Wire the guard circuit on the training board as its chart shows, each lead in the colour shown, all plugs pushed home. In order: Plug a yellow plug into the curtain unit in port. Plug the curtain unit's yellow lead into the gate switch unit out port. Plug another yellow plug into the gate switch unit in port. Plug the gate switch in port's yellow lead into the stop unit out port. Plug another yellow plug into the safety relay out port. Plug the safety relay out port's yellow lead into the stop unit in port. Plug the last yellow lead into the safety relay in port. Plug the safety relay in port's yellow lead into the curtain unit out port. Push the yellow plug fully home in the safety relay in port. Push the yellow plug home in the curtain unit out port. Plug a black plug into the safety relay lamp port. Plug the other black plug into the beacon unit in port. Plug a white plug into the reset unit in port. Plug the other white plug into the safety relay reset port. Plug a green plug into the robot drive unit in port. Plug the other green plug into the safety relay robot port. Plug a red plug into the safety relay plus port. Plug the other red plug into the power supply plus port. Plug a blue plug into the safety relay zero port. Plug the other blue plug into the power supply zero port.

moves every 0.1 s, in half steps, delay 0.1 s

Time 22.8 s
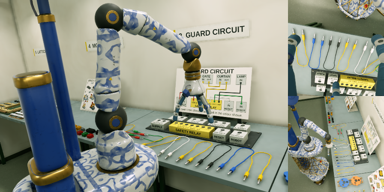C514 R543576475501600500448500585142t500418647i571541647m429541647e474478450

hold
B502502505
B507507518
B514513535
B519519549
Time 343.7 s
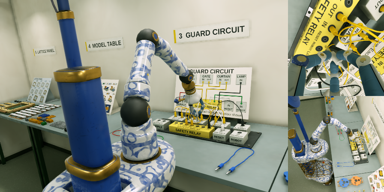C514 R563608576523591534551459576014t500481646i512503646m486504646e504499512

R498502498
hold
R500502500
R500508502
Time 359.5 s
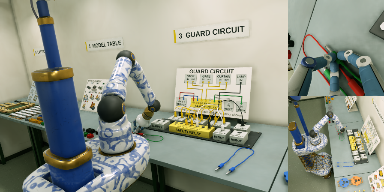C514 R469636604447572546554570452007t500490646i512504647m488502647e473520550

Rt500497500i491498496
Rt500496500
hold
Rt500495500i493499497m506500498
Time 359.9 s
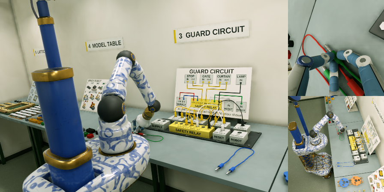C514 R469636604448572546554570452010t500487646i512503647m488501647e473520550

hold
hold
hold
R500490500
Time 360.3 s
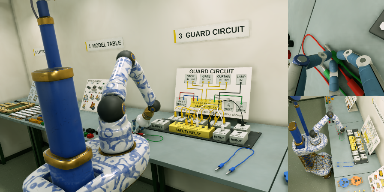C514 R469636604448572546554570452013t500482646i512503647m488501647e473520550

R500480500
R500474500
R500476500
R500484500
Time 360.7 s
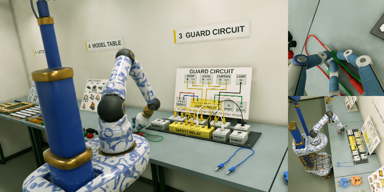C514 R470633604448572546554570452013t500482646i512504647m487501647e472517548

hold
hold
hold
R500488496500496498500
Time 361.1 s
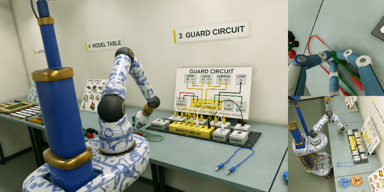C514 R470631604448572546554570452013t500482646i512504647m487501647e472516547

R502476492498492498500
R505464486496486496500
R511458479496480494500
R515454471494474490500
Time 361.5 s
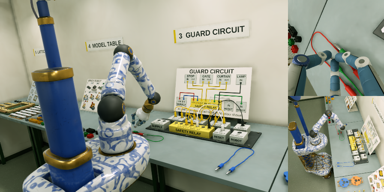C514 R470625602446574540559567456006t500482646i506503645m492501645e471512545

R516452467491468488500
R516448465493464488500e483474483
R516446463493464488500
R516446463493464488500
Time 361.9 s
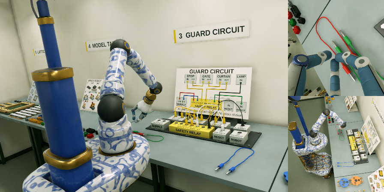C514 R474613593446581522576559471006t500482646i506503645m492501645e468504539

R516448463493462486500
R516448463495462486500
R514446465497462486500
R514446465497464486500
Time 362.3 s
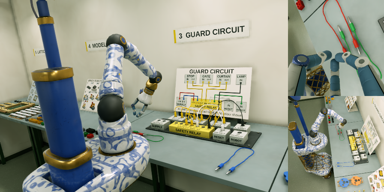C514 R477603585450586507586550489006t500482646i506503645m492501645e466499535

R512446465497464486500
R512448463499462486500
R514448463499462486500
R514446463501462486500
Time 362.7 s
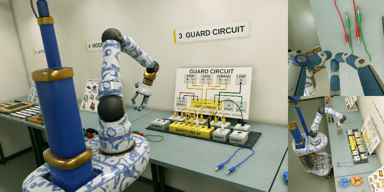C514 R481590576461592494591539516006t500482646i506503645m492501645e462491525

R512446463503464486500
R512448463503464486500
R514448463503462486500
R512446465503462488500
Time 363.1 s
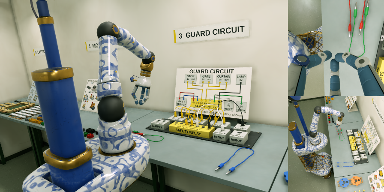C514 R484580569473596489588530538006t500482646i506503645m492501645e461486516

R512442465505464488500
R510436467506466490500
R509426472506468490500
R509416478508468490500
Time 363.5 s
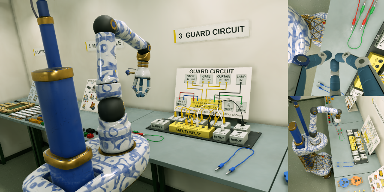C514 R487565560486598488575518563006t500482646i506503645m492501645e461480499

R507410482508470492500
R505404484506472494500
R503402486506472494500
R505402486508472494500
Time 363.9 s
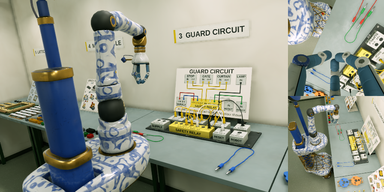C514 R489544557494600492561510579006t500482646i506503645m492501645e462477487

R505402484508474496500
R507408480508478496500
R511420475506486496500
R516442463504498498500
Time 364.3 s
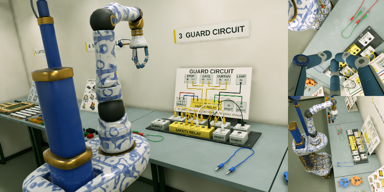C514 R491525552499600498548502588006t500482646i506503645m492501645e463477479

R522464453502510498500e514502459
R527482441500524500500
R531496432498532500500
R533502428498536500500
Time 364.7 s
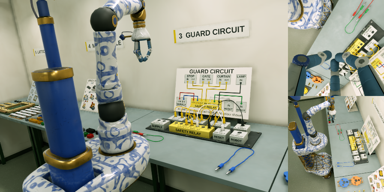C514 R497520539499600500561501579006t500482646i506503645m492501645e466478468

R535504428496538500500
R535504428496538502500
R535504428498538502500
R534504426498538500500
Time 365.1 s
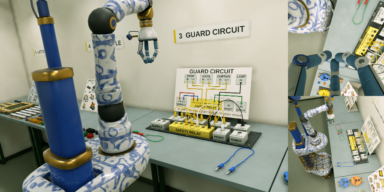C514 R504521523497600499581503558006t500482646i506503645m492501645e465480457

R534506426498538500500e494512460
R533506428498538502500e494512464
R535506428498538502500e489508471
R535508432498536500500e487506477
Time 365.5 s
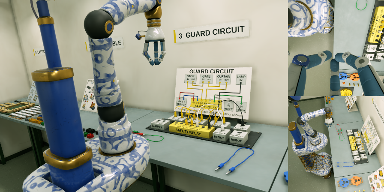C514 R511523509496600499593504536006t500482646i506503645m492501645e464482451

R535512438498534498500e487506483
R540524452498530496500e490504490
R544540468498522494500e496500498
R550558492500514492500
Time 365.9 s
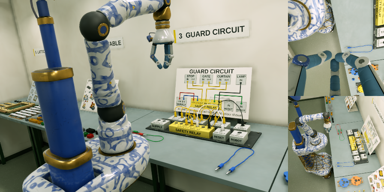C514 R519527497497600500599503512006t500482646i506503645m492501645e461483446

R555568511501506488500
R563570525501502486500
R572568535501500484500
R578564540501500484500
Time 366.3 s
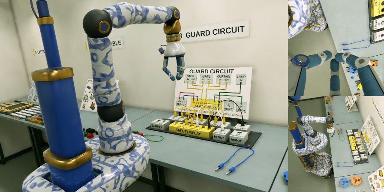C514 R535544501505600500600495507006t500482646i506503645m492501645e464480456

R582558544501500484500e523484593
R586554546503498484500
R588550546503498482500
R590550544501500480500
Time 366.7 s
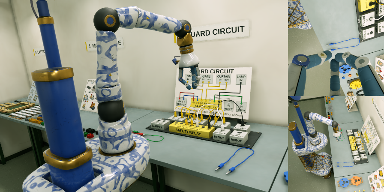C514 R553556510515599501599485507006t500482646i506503645m492501645e467478487

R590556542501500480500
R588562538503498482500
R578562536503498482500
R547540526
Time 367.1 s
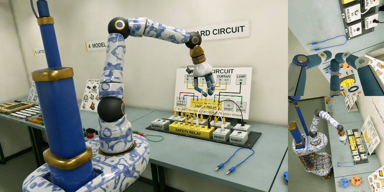C514 R570567518525597501597475507006t500482646i506503645m492501645e474484507

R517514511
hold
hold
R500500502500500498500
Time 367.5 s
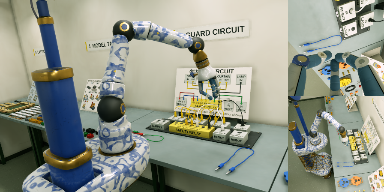C514 R574570520529596502596471507006t500482646i506503645m492501645e478487512

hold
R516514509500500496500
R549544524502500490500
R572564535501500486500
